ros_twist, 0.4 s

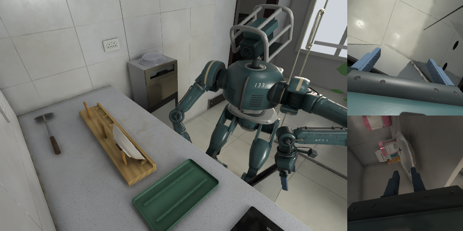R 533 -126 75, 94 9 -32, -32 -3 -95, 28. L 330 308 341, 4 33 -94, 100 -6 2, 110. Base. Camera 1029 242 1057, -64 -50 -58, -59 81 -3

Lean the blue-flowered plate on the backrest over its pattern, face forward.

right_twist: {linear: {x: 0.063, y: 0.000, z: -0.073}, angular: {x: 0.00, y: 0.00, z: 0.00}}
right_gripper: {position: 0.028}
left_twist: {linear: {x: 0.000, y: 0.000, z: 0.000}, angular: {x: 0.00, y: 0.00, z: 0.00}}
left_gripper: {position: 0.110}
cmd_vel: {linear: {x: 0.000, y: 0.000}, angular: {z: 0.000}}
